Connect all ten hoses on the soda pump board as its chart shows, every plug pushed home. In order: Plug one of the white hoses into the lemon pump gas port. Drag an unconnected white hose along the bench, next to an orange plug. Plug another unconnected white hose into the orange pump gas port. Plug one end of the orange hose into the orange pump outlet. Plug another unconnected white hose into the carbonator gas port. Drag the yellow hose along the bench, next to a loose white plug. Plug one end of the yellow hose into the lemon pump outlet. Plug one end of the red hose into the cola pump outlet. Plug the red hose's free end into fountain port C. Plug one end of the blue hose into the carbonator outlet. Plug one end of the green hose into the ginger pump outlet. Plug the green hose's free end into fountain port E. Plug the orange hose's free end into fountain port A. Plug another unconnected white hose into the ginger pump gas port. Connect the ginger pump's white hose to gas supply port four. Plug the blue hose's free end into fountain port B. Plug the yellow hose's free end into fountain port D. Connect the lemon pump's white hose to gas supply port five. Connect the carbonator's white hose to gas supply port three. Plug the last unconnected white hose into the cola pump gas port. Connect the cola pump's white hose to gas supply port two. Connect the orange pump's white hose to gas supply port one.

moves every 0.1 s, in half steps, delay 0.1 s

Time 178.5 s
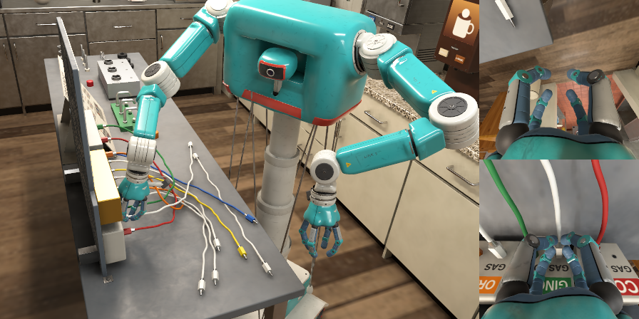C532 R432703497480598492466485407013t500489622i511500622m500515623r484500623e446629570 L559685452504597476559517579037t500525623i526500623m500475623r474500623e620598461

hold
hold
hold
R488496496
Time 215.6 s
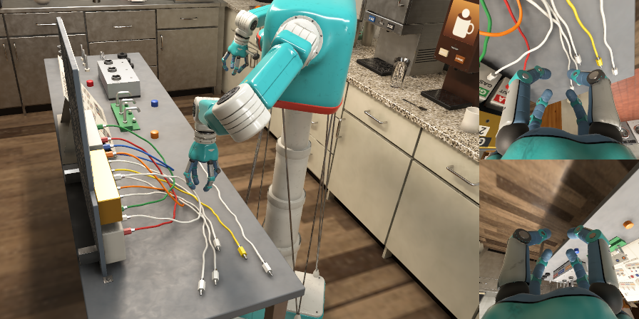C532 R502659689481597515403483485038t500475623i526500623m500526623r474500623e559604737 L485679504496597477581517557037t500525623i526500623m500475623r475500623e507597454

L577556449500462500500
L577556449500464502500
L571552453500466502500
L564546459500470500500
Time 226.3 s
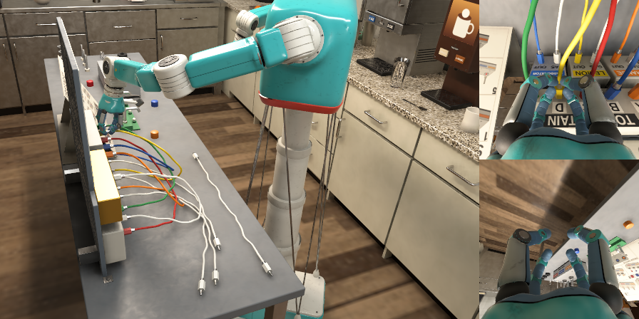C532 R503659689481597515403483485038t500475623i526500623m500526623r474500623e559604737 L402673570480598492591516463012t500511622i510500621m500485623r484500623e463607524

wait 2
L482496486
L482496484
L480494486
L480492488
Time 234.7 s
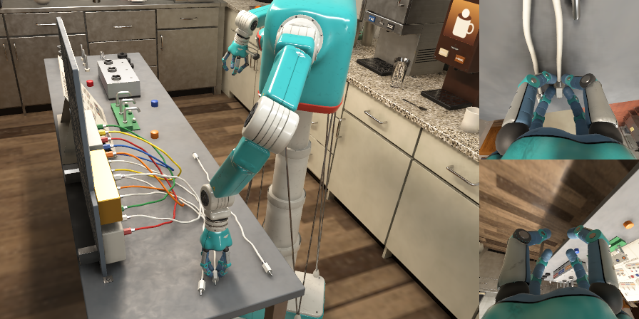C532 R503659689481597515403483485038t500475623i526500623m500526623r474500623e559604737 L495716462501597477566517573017t500514623i514500623m500483624r482500624e521601451

Lt500489494i484500491m500519491r519500491
Lt500480487i471500479m500532479r532500479
Lt500474481i464500469m500538469r538500469
Lt500475482i465500471
hold
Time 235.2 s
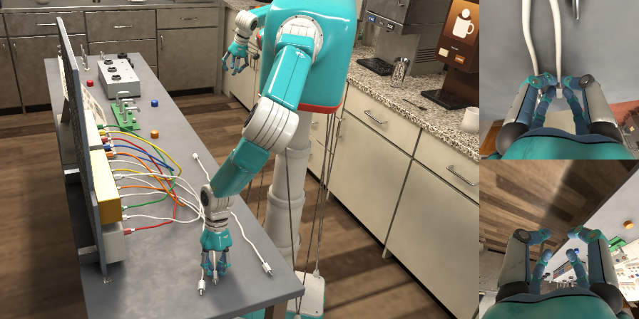C532 R503659689481597515403483485038t500475623i526500623m500526623r474500623e559604737 L495717462501597476566517573013t500511622i511500622m500485623r484500623e521601451

hold
L502484498
L502464498500502498500
L500438498500506500500t500478485i469500475m500535473r535500473
L498420502500514500500t500483489i474500482m500529481r529500481
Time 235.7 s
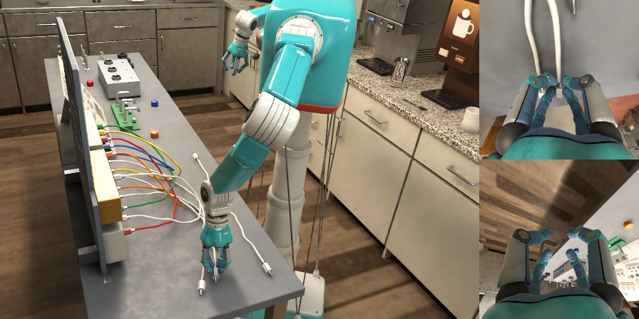C532 R502659689481597515403483485038t500475623i526500623m500526623r474500623e559604737 L495712462501597476567517573013t500511622i511500622m500485623r484500623e521598450

L490410512500524500500
L476412524500532500500
L460424540500536500500t500482489
L447436555500536500500
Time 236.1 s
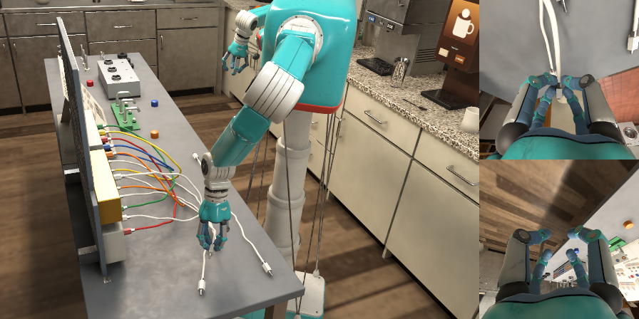C532 R502659689481597515403483485038t500475623i526500623m500526623r474500623e559604737 L491694465496597476579518558013t500512622i511500622m500485623r484500623e520582448

L439444563500536498500
L437448567500536498500
L435450569502534500500e468504510
L435452567502534500500
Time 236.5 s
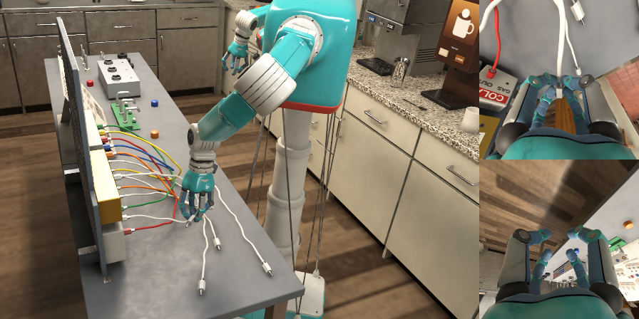C532 R502659689481597515403483485038t500475623i526500623m500526623r474500623e559604737 L476680481490597478593517532013t500512622i511500622m500485623r484500623e514579450

L435452567500534500500
L435454567500534500500
L435456569500534500500
L433458571500536500500
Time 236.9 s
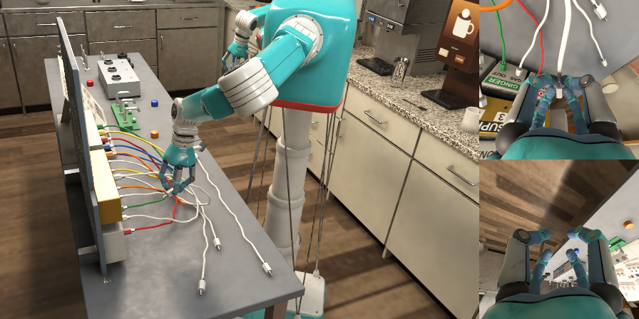C532 R502659689481597515403483485038t500475623i526500623m500526623r474500623e559604737 L464672494485597481598517509013t500512622i511500622m500485623r484500623e508582452

L431464573502536500500
L431470573502534500500
L431476573500534500500
L429484571500534500500
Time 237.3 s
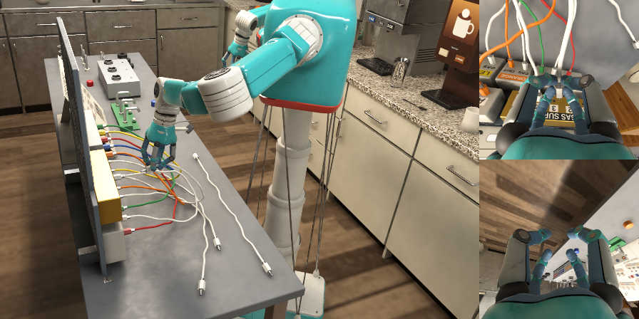C532 R502659689481597515403483485038t500475623i526500623m500526623r474500623e559604737 L447664512480597487596517480013t500512622i511500622m500485623r484500623e494591460

L435500559500530500500
L441516543500522502500
L456532519500512502500
L470542500500506500500
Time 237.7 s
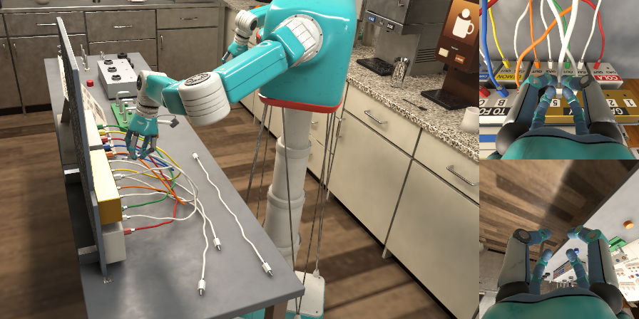C532 R502659689481597515403483485038t500475623i526500623m500526623r474500623e559604737 L434667522478597490592517464013t500512622i511500622m500485623r484500623e485598469

L482538492
L488528494
L494514496
hold
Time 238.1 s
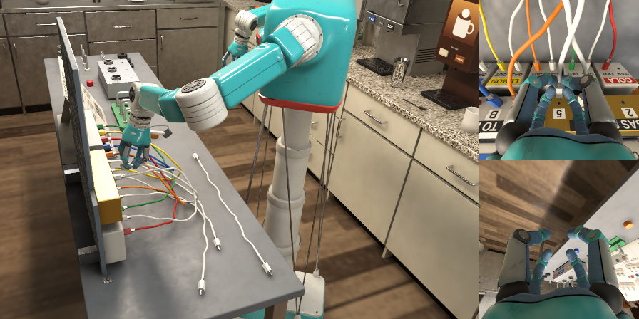C532 R502659689481597515403483485038t500475623i526500623m500526623r474500623e559604737 L430674521478597490591517463013t500512622i511500622m500485623r484500623e484601471

hold
hold
hold
L490494494
L482492490502500498500
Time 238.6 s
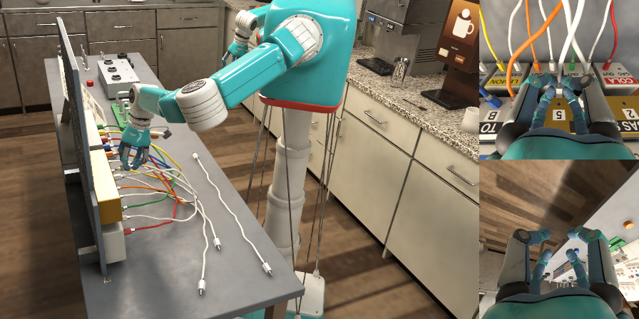C532 R502659689481597515403483485038t500475623i526500623m500526623r474500623e559604737 L430674521478597490591517463013t500512622i511500622m500485623r484500623e485601471

L482492492
L486496494
L490496496
L492496496
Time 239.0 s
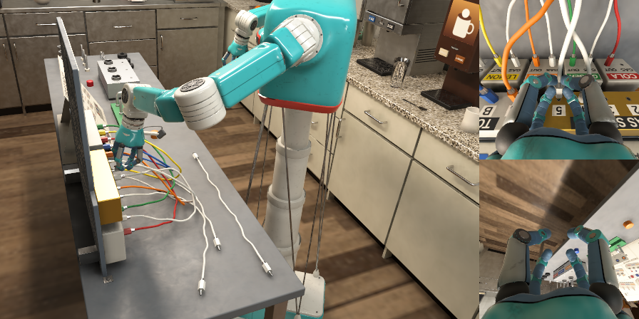C532 R502659689481597515403483485038t500475623i526500623m500526623r474500623e559604737 L426673519479597491591516463013t500512622i511500622m500485623r484500623e484601471

L492498496
L492498496
L492498494t500480487i471500478m500532477r532500477
L490498494t500477484i468500474m500535473r535500473
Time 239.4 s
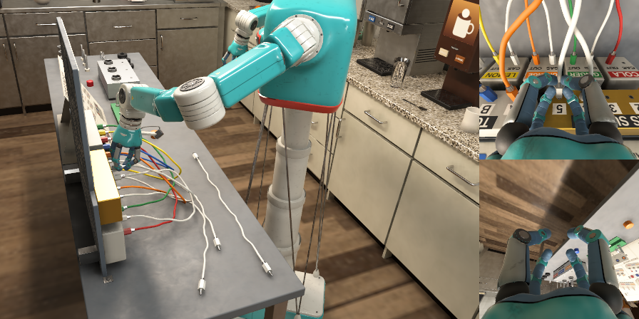C532 R503659689481597515403483485038t500475623i526500623m500526623r474500623e559604737 L425673519479597491591516463013t500512622i511500622m500485623r484500623e483601472

Lt500475482i466500471m500537470r538500470
L492496494
hold
L496498496m500537469
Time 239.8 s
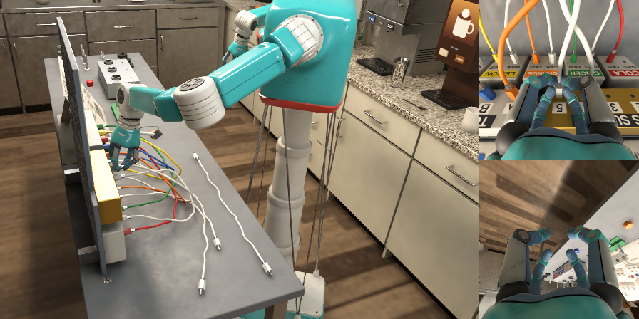C532 R502659689481597515403483485038t500475623i526500623m500526623r474500623e559604737 L424673518479597491591516463013t500511622i511500622m500485623r484500623e483601472

hold
hold
hold
L494496496
L488496492
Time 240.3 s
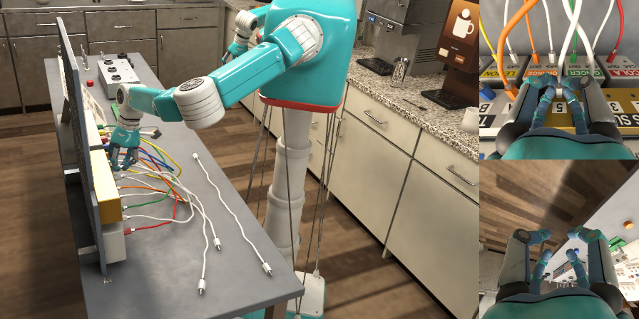C532 R502659689481597515403483485038t500475623i526500623m500526623r474500623e559604737 L424673518479597491591516463013t500511622i511500622m500485623r484500623e483601472

L482496490
L478496488
L476496488
L476494488
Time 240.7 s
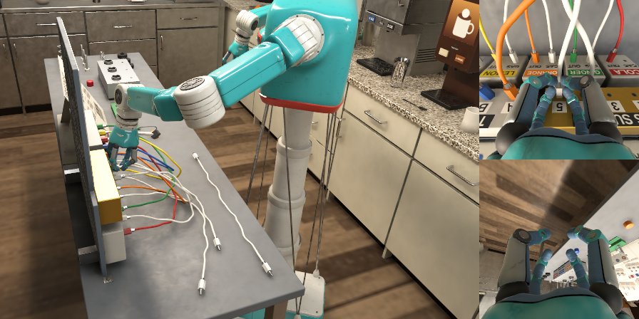C532 R503659689481597515403483485038t500475623i526500623m500526623r474500623e559604737 L423673518480598492591515463013t500511622i511500622m500485623r484500623e482601473

hold
L484496492498500504500
hold
hold
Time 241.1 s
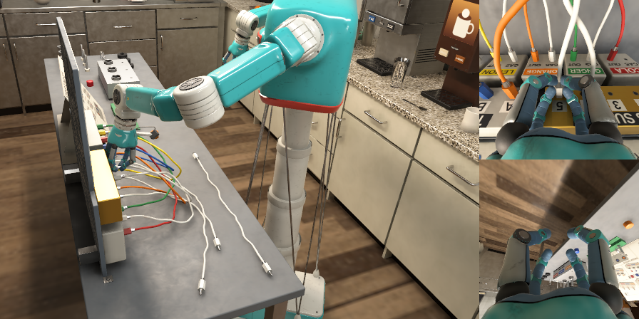C532 R503659689481597515403483485038t500475623i526500623m500526623r474500623e559604737 L422673518480598491591515462013t500511622i511500622m500485623r484500623e482601473

hold
L492496494t500479485i469500475m500534474r534500474
L498496498t500492493i485500489m500519487r519500487e498490496
Lt500508500i506500499m500498498r499500498e500494496
L498494498t500513501i514500501m500490500r491500500
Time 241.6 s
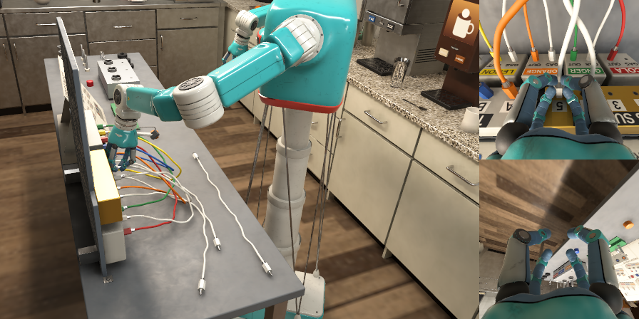C532 R502659689481597515403483485038t500475623i526500623m500526623r474500623e559604737 L422673518479597491591516463014t500513622i512500622m500485623r484500623e482600473

L500494498t500514502i515500501m500489500r490500500
L500492500t500508502i512500502m500490501r489500501
L504482500i505500501m500496501r490500501
L512466504i501500501r492500501
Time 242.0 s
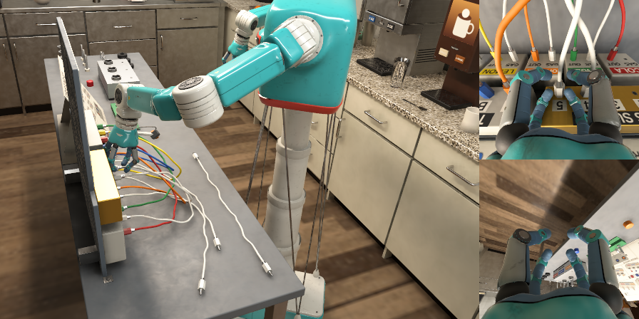C532 R503659689481597515403483485038t500475623i526500623m500526623r474500623e559604737 L423673518479597491591516463037t500526623i525500623m500475623r478500623e482600473

L532450506500498500500t500499499i499500500m500501500r494500500
L550448507500492500500r501500500
L564466495500480500500r504500500
L572490481500470500500
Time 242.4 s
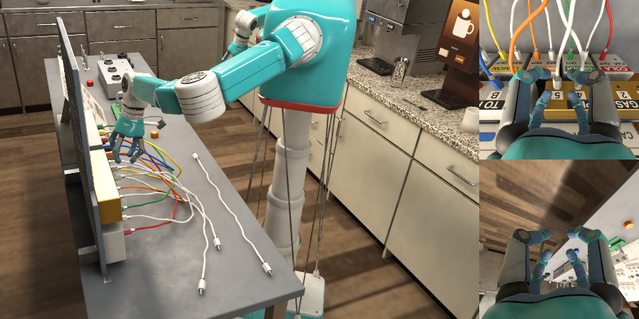C532 R502659689481597515403483485038t500475623i526500623m500526623r474500623e559604737 L429664519479597490592517465037t500525623i526500623m500474623r471500623e484595469

L574504473500466500500
L572508471500464500500
L572510471500464500500e532488476
L570512473500464500500e530486478
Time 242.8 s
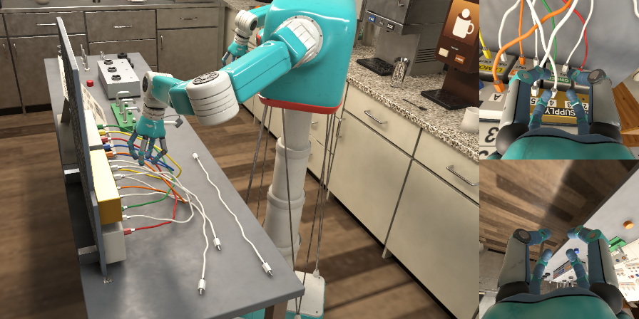C532 R502659689481597515403483485038t500475623i526500623m500526623r474500623e559604737 L444664514481597485598517489037t500525623i526500623m500475623r474500623e492593462

L568518473500464498500
L566522473500464500500
L564526475500466500500
L562532477500466500500
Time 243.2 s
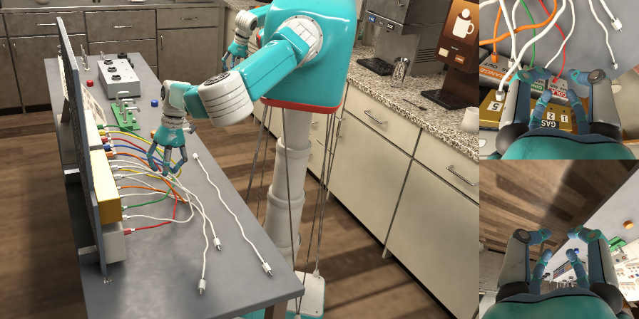C532 R502659689481597515403483485038t500475623i526500623m500526623r474500623e559604737 L459668508486597481597517516037t500525623i526500623m500475623r475500623e498591458

L558538477498464500500
L556542477498464500500
L554546477500464500500
L552548479500466500500
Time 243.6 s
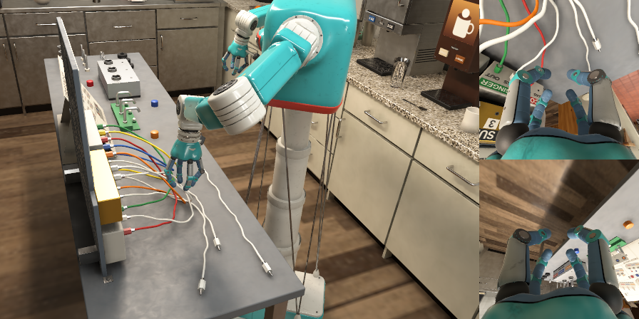C532 R502659689481597515403483485038t500475623i526500623m500526623r474500623e559604737 L471677502492597478590517541037t500525623i526500623m500475623r475500623e504594455

L552552479500466500500
L552552479500464500500
L552552479500464500500
L550550479498466500500
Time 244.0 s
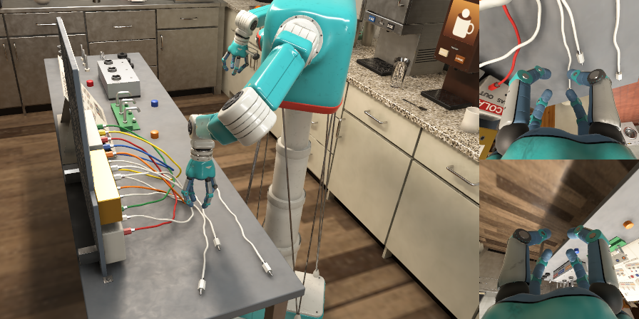C532 R502659689481597515403483485038t500475623i526500623m500526623r474500623e559604737 L483689498498597477576517563037t500525623i526500623m500475623r475500623e510599454

L544544481498470500500
L538538486500474502500
L528526490500482502500e510510500
L518516494500488500500
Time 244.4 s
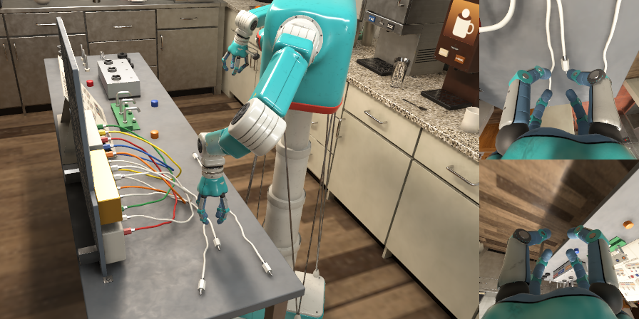C532 R502659689481597515403483485038t500475623i526500623m500526623r474500623e559604737 L493700494504597476558517580037t500525623i526500623m500475623r475500623e515605453

L508506496
hold
hold
L500512500500498500500t500501501i499500500r501500500
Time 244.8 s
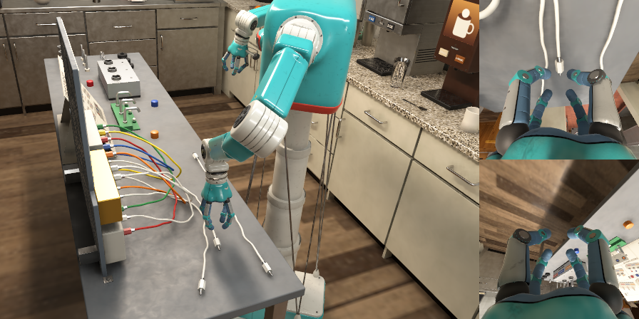C532 R502659689481597515403483485038t500475623i526500623m500526623r474500623e559604737 L495701493505597476554517582037t500525623i526500623m500475623r475500623e516605453

L500528502500494500500t500497499i494500498m500506498r506500498
L500542502500494500500t500501500i499500500m500501500r501500500
L500548502500494500500t500499500
L502544502
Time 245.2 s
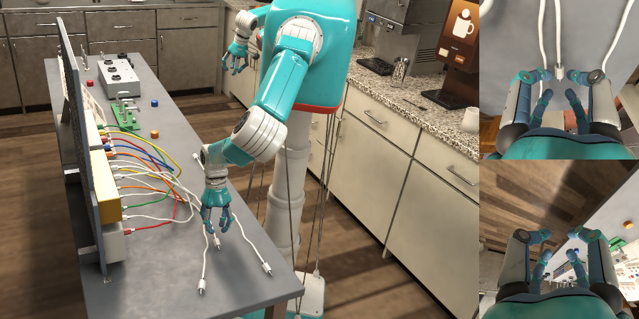C532 R502659689481597515403483485038t500475623i526500623m500526623r474500623e559604737 L494707493506597477552517584033t500524622i522500622m500477622r478500622e516610455

L502534500500498500500
L500526500
L500520500
hold
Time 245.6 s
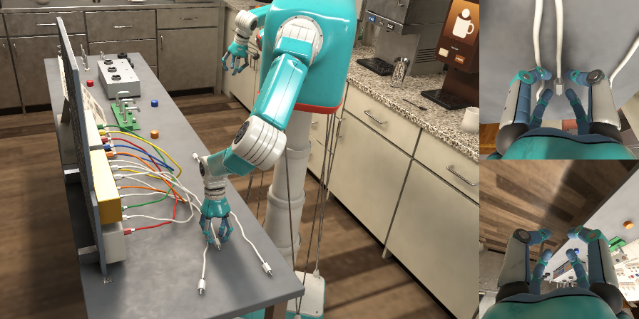C532 R502659689481597515403483485038t500475623i526500623m500526623r474500623e559604737 L494716493507597477550517585035t500524623i524500623m500476623r476500623e516616457

L502506498t500498501i498500501m500504500r504500500
Lt500498501i497500501m500505500r505500500
Lt500498501r505500500
Lt500497501i497500501m500505500r505500500
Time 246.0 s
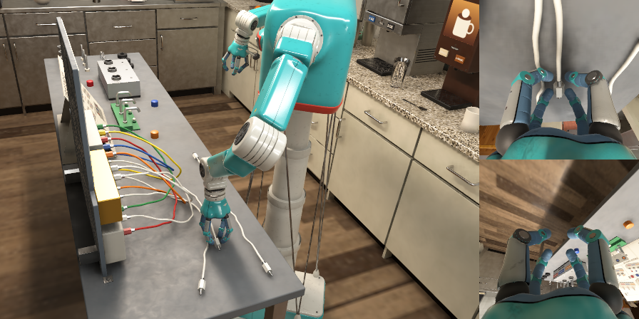C532 R503659689481597515403483485038t500475623i526500623m500526623r474500623e559604737 L494716494506597477550517585028t500520622i520500622m500478623r479500623e517616458

Li497500501m500505500r505500500
Lt500497501i497500501m500505500r505500500
Lt500497501i497500501m500500499r501500500
Lt500497501i496500501
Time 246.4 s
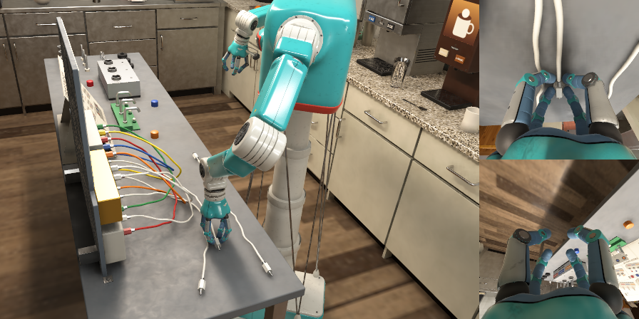C532 R503659689481597515403483485038t500475623i526500623m500526623r474500623e559604737 L494716494506597477550517585019t500515622i515500623m500483624r483500624e517617458

Lt500500501i501500500m500502499r503500499
Lt500495498i492500496m500512496r513500495
Lt500494497i490500495m500514495r514500494
Lt500494496i489500494m500514494r514500493
Lt500493496i488500494m500515493r515500493
Li487500493m500516492r516500492
Lt500492496i486500493m500517492r518500491
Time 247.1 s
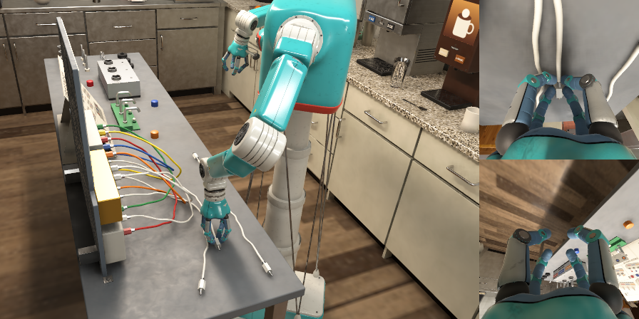C532 R502659689481597515403483485038t500475623i526500623m500526623r474500623e559604737 L494717494506597477550517585015t500512622i513500622m500484623r484500623e517617458

L502500498t500491495i485500492m500518491r519500490
L502486498t500490495i484500491m500520490r520500490
L502466498500502500500t500489494i483500490m500521489r521500488
L500442498500510500500i481500489m500522487r522500487
L500426500500518500500t500488493i480500488m500523486r524500486
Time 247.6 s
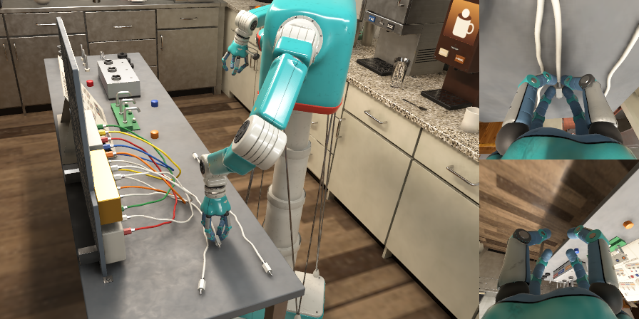C532 R502659689481597515403483485038t500475623i526500623m500526623r474500623e559604737 L495712493506597477552517584014t500512622i513500622m500484623r484500623e517615457

L496426500500526500500t500487492i479500487m500524485r525500485
L492432502500532500500t500486492m500525485r526500484
L482442504502536500500t500486491i478500485m500526483r527500483e482452492
L472446504502536500500t500485491i476500485m500527483r528500482
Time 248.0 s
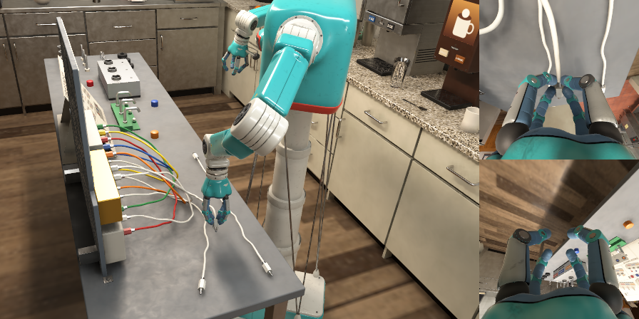C532 R502659689481597515403483485038t500475623i526500623m500526623r474500623e559604737 L493697494501597476568517571014t500511622i512500622m500484623r484500623e515603453

L464450504500536500500t500484490i476500483m500528481r529500481
L460452506500536500500
L456456509500536498500
L454456507500536500500
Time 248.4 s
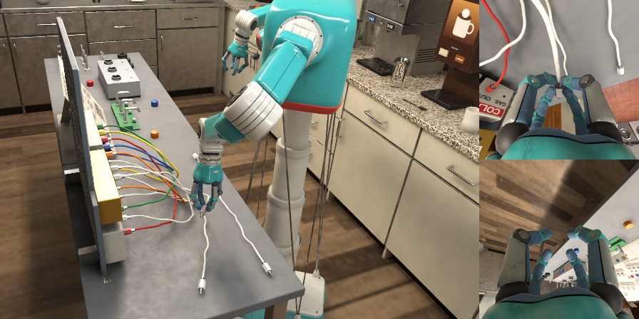C532 R502659689481597515403483485038t500475623i526500623m500526623r474500623e559604737 L485687495494597477585517550014t500511622i512500622m500484623r484500623e512595452

L452456507500536500500
L452456509500536500500
L452460509500534500500
L450460507500536500500
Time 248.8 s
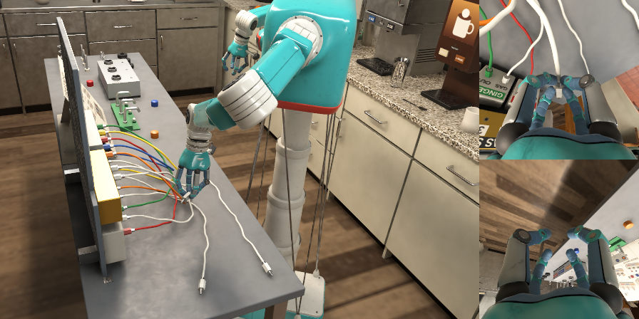C532 R502659689481597515403483485038t500475623i526500623m500526623r474500623e559604737 L474678497488597479595517525014t500511622i512500622m500484623r484500623e508589452

L448460507500536500500
L448460509502536500500
L448464509502536500500
L446466509500536500500
